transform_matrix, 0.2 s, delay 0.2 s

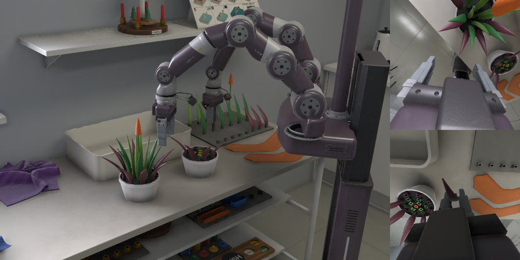R 442 -243 172, 1 -2 -100, -43 -90 2, 22. L 523 237 284, 0 0 -100, 0 -100 0, 94. Base. Camera 143 1649 922, 18 -90 -39, -98 -20 2
right matrix: 0.901 -0.435 0.009 0.442 -0.434 -0.900 -0.022 -0.243 0.018 0.016 -1.000 0.172; gripper: 0.022
left matrix: 1.000 0.000 -0.002 0.523 0.000 -1.000 0.001 0.237 -0.002 -0.001 -1.000 0.284; gripper: 0.094
base: 0.000 0.000 0.000

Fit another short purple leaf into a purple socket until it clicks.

right matrix: 0.940 -0.340 0.009 0.493 -0.340 -0.940 -0.010 -0.140 0.012 0.007 -1.000 0.188; gripper: 0.000
left matrix: 1.000 0.000 -0.003 0.523 0.000 -1.000 0.001 0.238 -0.003 -0.001 -1.000 0.283
